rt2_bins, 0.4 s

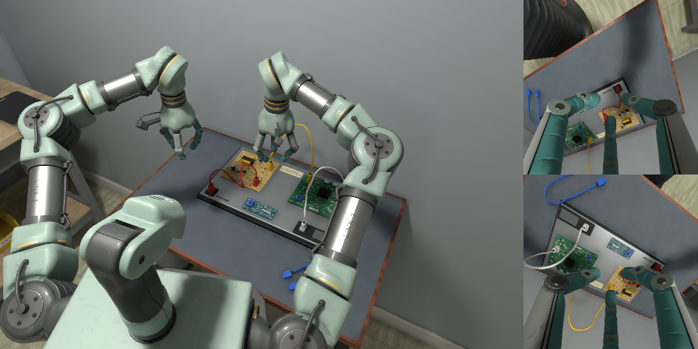R 540 -126 1127, 0 -1 -100, 35 94 -1, 36, tips 0 -26 146, 23 13 146, -22 13 147. L 526 124 1127, 0 0 -100, 31 95 0, 36, tips 0 26 146, 22 -13 146, -23 -13 146. Base. Camera -158 -181 1744, 70 9 -71, 14 -99 1

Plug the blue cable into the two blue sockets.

0 128 128 128 128 128 128 190 128 128 128 128 128 128 128 128 128 128 128 128 128 128 128 190 128 128 128 128 128 128 128 128 128 112 83 128
